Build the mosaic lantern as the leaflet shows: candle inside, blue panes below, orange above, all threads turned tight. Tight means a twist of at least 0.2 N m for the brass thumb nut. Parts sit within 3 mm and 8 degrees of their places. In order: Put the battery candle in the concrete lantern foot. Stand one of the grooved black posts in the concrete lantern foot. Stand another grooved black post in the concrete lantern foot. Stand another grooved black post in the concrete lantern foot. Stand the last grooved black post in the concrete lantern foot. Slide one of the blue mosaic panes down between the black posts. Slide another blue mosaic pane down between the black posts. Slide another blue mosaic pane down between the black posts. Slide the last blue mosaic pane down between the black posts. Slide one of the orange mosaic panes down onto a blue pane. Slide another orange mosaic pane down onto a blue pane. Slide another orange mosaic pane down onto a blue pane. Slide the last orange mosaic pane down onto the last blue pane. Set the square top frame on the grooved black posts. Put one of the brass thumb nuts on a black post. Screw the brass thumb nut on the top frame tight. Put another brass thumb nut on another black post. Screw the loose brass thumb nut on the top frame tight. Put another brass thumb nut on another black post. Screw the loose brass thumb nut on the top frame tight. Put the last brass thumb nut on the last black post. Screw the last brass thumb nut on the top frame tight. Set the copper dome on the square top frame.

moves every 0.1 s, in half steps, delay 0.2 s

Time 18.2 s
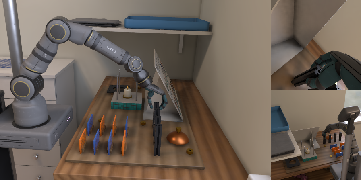C520 R527610496500600500600500495025t513520604i520558605m505558605e431530482

Rt500504500i500496500m500496500
Rt500499500i500498500m500498500
Rt500506498m500499499
Rt501513496i499496498m500496498
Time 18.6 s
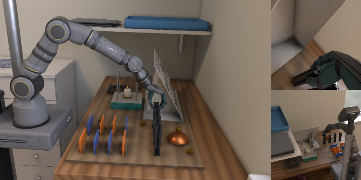C520 R527610496500600500600500495019t513523605i520554605m505554605e431530482

Rt501518494i499493497m500494497
R499496499t501516495m500493497
R499478499i499492498m500492497
R500454500
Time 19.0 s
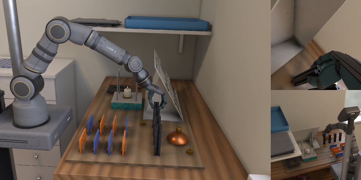C520 R527610496500600500600500495017t513525604i520554605m505554605e431530482

R501430499t501512497i499493499m499494498
R500414500t501511497i499494498m499495498
R500398497t502513496m499494498
R500386500t502515496i498493498m500493498
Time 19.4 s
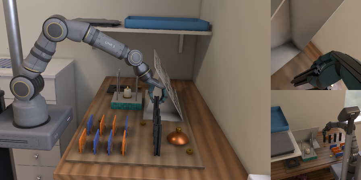C520 R527602496500600500600500495017t513525604i520554605m505554605e429528482

R500378500t502516495m500493497
R499374504i499492498
R499374507t501515495
R499372510
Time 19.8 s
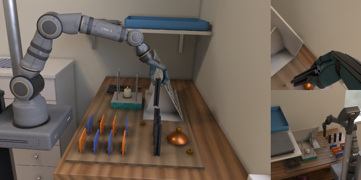C520 R527580496500600500600500495016t513525604i519554605m505554605e424526481

R496374516
R494376523
R490382538
R486392554
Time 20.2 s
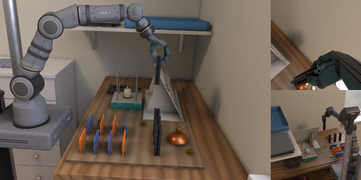C520 R526557499500600500600500495016t513525604i520554605m505554605e424526482

R480424576
R476460598
R473498612
R470520617
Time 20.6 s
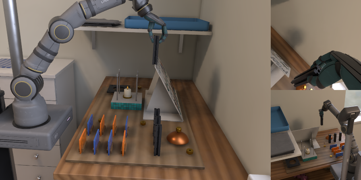C520 R523539510500600500600500495016t513525604i520554605m505554605e431530487

R469532616
R469534616
R470536615
R470536615
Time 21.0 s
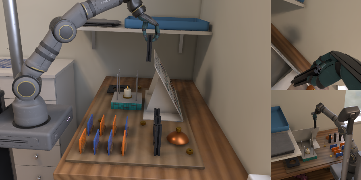C520 R518543532500600500600500495016t513525604i520554605m505554605e431531495

R470534615
R470536615
R472544610
R473552603
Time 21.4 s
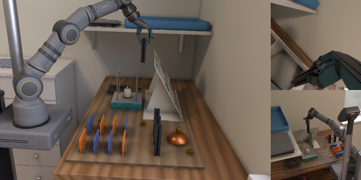C520 R512550554500600500600500495016t513525604i520554605m505554605e431535505

R482554575
R489550545
R494532517
hold
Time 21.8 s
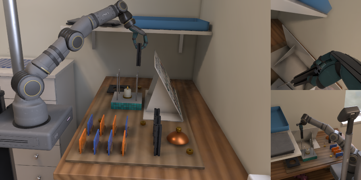C520 R508559572500600500600500495016t513525604i520554605m505554605e433543517

hold
hold
hold
hold
R501498496
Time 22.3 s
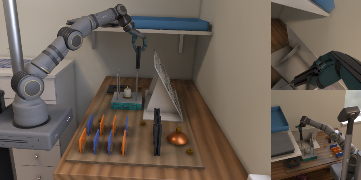C520 R507562573500600500600500495016t513525604i520554605m505554605e432542517

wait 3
R500504497501494499500e500484480
R497512494503488497500e494468466
R497514494e493472467
R496514496e494486483
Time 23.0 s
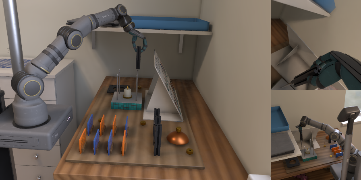C520 R507563573500600500600500497016t513525604i520554605m505554605e432542516

R499508499e499496496
Re499498499
hold
hold
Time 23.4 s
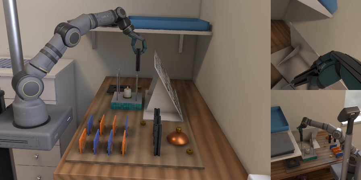C520 R507566573501600501600499500016t513525604i520554605m505554605e431538511

R506504492
R508508489
R507518490
R503524494
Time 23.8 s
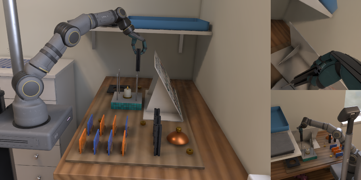C520 R507566572501600501600499500016t513525604i520554605m505554605e431538511

R500520497
hold
hold
hold
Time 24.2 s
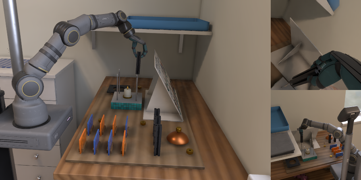C520 R508570572501600501600499500016t513525604i520554605m505554605e431537509

R500520497
R500544500
R499570501
R499588501
R497600500
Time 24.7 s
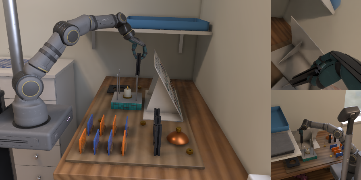C520 R508573572501600501600499500016t513525604i520554605m505554605e430536509

R499598499
R499580499
R499560499
R499538499
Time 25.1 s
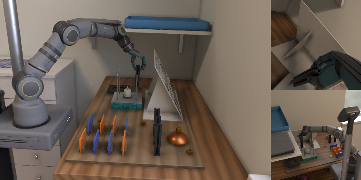C520 R507591573501600501600499500016t513525604i520554605m505553604e430536509

R500524497
R501512499
hold
hold
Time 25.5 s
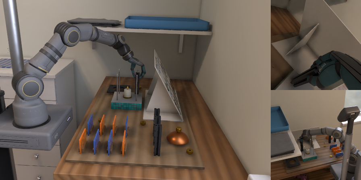C520 R507600573501600501600499500016t513525604i520554605m505553604e431537510

R500498497
hold
Rt501511497i499493498m500495498
Rt500504499i500498499m500498499
Rt500499500i500501500m500501500
Rt500499500m500501500
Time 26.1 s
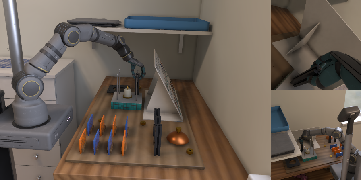C520 R507600573501600501600499500016t513525604i520554605m505554604e431537510

Rt500499500i500502500m500502500
Rt500498500i500503500m500502500
Rt500494500i500506500m500506500
Rt499492500i500507500m500507500
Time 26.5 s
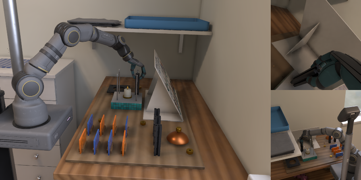C520 R507600573501600501600499500021t513523604i520556605m505556605e431537510

hold
hold
Rt500499500
hold
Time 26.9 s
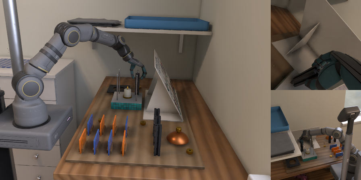C520 R507600573501600501600499500035t513516604i521563605m506562605e431537510

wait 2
R500474500
R500446497
R500414494
R503396486
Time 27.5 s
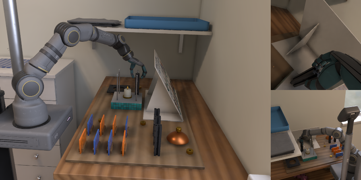C520 R507598573501600501600499500036t513515604i521564605m506563605e431537510

R507386470
R510386450t500499500i499501500m500502500
R515398425
R518414405499502501500
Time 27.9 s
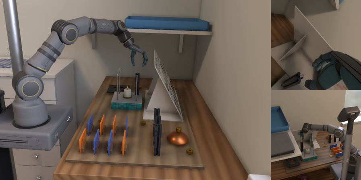C520 R508579570501600501600499500036t513515604i520564605m506563605e429535508

R523434390
R523452381
R524468374500502500500
R524478371
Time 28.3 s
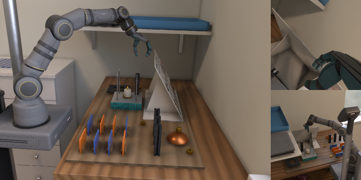C520 R511564552501600501600499499038t513515604i520564605m506565605e426530500

R525488370
R527496371499502501500
R527504371
R527512371499502501500
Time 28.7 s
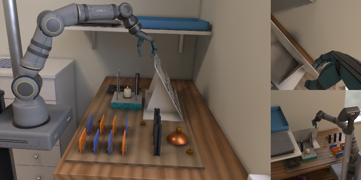C520 R516560528501600501600499499038t513515604i520564605m506565605e421525490

R525524373500502500500
R524536377500502500500
R524550383500502500500
R523566390
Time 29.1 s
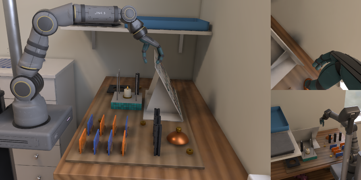C520 R521563505501600501600499497038t513515604i520564605m506565605e419523484

R518584405499502501500
R514600421
R510610442500502500500
R508614460
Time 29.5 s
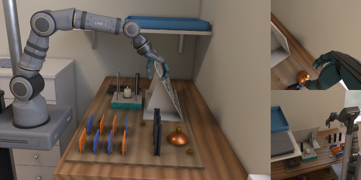C520 R525576485500600500600500496038t513515604i520564605m506565605e420524480

R506600477
R503580489
R500546494
hold
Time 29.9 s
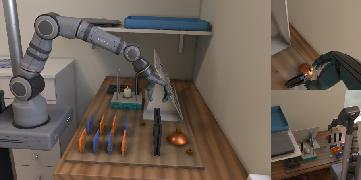C520 R526596478500600500600500496038t513514604i520564605m506565605e424526477

R500502500
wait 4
R500500500
hold
hold
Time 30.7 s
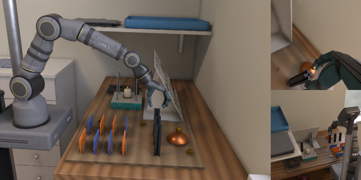C520 R526600478500600500600500496038t513514604i520564605m506565605e426527477

R501522501
R503544500t500503500i500498500m500498500
R503556500t500505500i500496500m500496500
R501548499i500496500
R500530500t500504500i500496500m500496500
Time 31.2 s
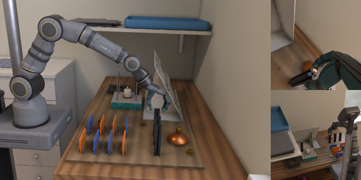C520 R526605478500600500600500496036t513516604i520563605m506564605e427528477

Rt500504500i500496500m500496500
Ri500496500m500496500
Rt500503500i500496500m500496500
Rt500503500i500496500m500496500
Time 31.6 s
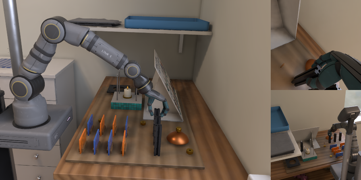C520 R527611479500600500600500496026t513521604i520558605m506559605e430529477

Rt500504500i500496500m500496500
Ri500496500m500496500
Rt500501500i501500500m500501500
Rt501507498i500497499m500498499
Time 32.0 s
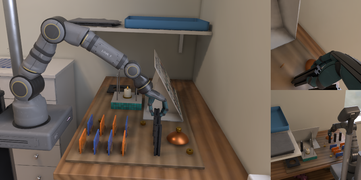C520 R527610479500600500600500496019t513523605i520555605m506555605e430529477

Rt501513496i499494498m499495498
Rt502517494i498491497m499492497
R501496499
R500476497i499490497m500492497
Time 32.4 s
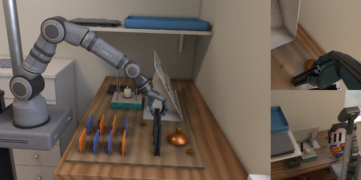C520 R527611479500600500600500496017t513525604i520554605m505554605e430529477

R500450500t501515495
R497420503
R497398508t501514496i499492498m500494498
R493386524t501516495i499491497m500493497
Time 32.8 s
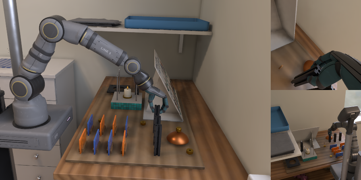C520 R527605479500600500600500496016t513525604i520554605m505553605e429528477

R489386540
R482394561
R479404575t502516495
R475418591
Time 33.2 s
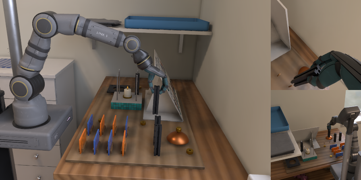C520 R525585484500600500600500496016t513525604i520553605m506553605e422525479

R473428598
R470438606
R470448609
R468456612
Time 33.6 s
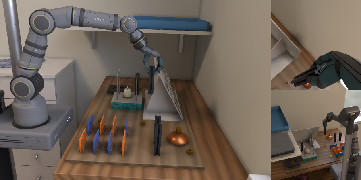C520 R520569501500600500600500496016t513525604i520553605m506553604e417523483

R468460615
R466464616
R468470617
R466482616
